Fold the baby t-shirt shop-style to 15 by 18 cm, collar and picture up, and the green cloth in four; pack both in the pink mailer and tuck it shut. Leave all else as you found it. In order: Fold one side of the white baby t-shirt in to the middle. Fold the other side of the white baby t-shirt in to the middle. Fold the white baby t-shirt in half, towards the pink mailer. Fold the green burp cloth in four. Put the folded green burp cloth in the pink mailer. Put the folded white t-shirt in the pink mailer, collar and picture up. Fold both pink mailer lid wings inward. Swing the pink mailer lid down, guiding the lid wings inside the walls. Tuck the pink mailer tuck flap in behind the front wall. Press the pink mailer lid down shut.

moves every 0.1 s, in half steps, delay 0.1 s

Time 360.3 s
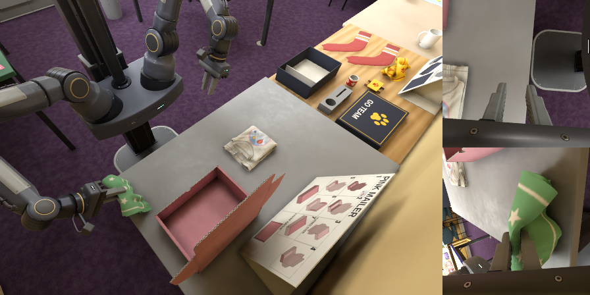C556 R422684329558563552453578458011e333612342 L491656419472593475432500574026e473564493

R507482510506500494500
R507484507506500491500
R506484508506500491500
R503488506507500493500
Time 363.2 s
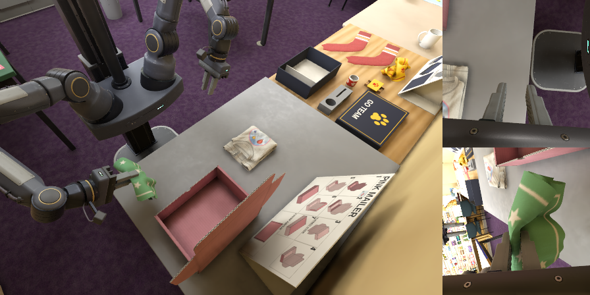C556 R438665335564550558463587467011e337611341 L491656419472593475432500574026e473565494

R536474512
R537474514501500499500
R536476515
R536478515500500497500
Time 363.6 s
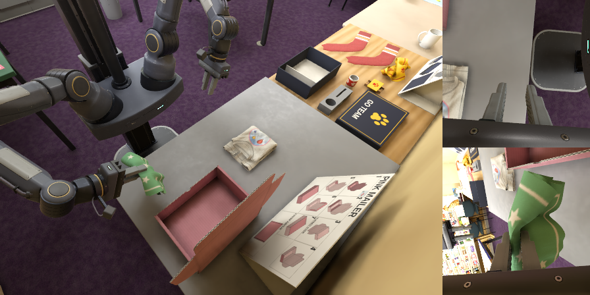C556 R445660337564549559464587467011e341609340 L491656419472593475432500574026e473565494

R536478515
R531480514501500499500
R524484512501500499500
R517488508
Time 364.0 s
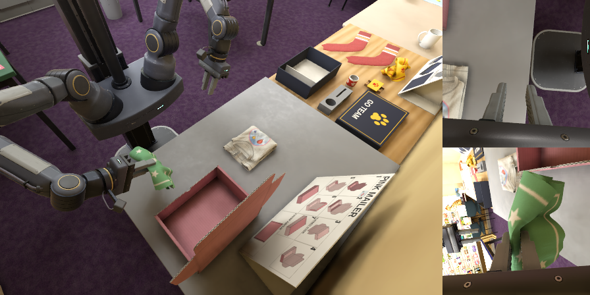C556 R452656340565548559464588468011e346608339 L491656419472593475432500574026e473565494

R511492506
hold
R500498503
hold
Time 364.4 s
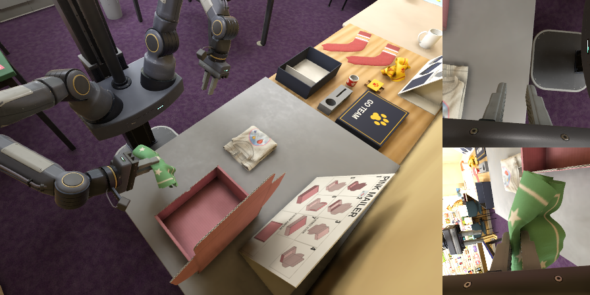C556 R454655341565548559465588468011e348607338 L491656419472593475432500574026e473565494

hold
hold
hold
hold
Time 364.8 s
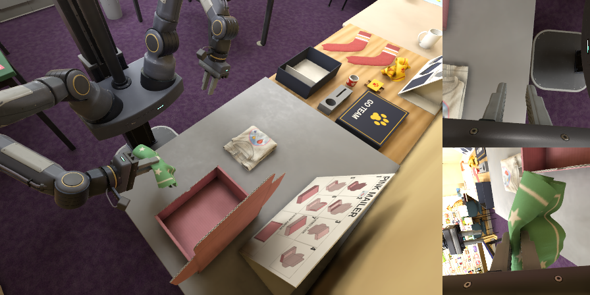C556 R454655341565548559465588468011e347607338 L491656419472593475432500574026e473565494

R499500501
hold
hold
R499498501
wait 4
B504500500
B516500499
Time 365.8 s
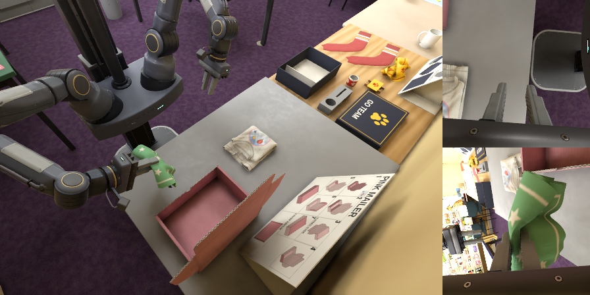C556 R454655341565548559465588468011e347607338 L491656419472593475432500574026e473565494

B533501499
B547502498
B551502499
B545501499
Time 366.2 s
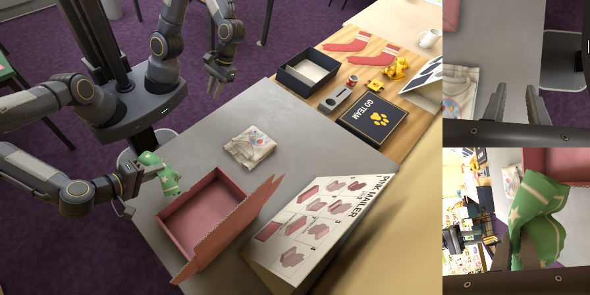C556 R459655335565548559465588468011e355607330 L496656413473593475433500574026e481565485

B532500499
B516500499
hold
hold
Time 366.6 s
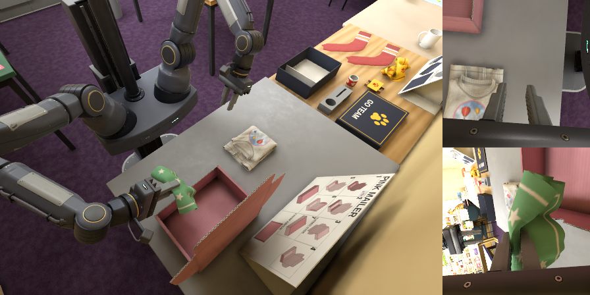C556 R472655321565548559465588468011e364607320 L509656399472593475433500574026e491564475

hold
hold
hold
hold
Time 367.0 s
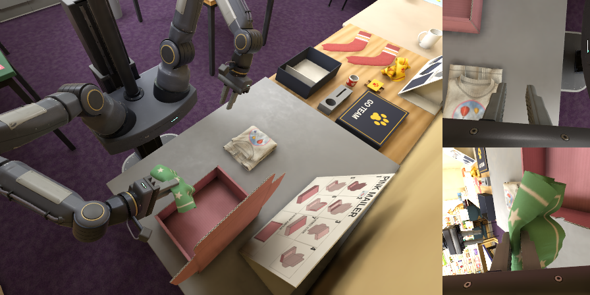C556 R471655322565548559465588468011e364607320 L508656400472593475433500574026e491565475

hold
hold
hold
hold
